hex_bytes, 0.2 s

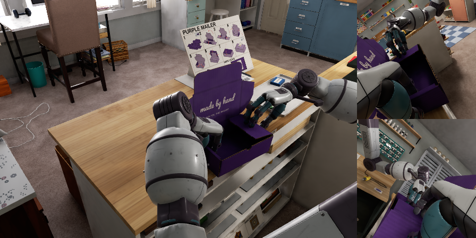R 275 575 799, -56 77 -31, -67 -64 -38, 45, tips 21 27 153, 30 91 155, 6 94 155. L 96 612 683, 3 100 4, -77 5 -63, 5, tips 20 -38 153, 29 -62 152, 6 -65 153. Base. Camera 652, 0 57 82, 100 0 0

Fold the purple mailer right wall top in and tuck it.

8107F580F85B7EB815AA28018267F47FF7EF7F58007ED7FF800800800800800800FFF800800800800800800800800800800800800
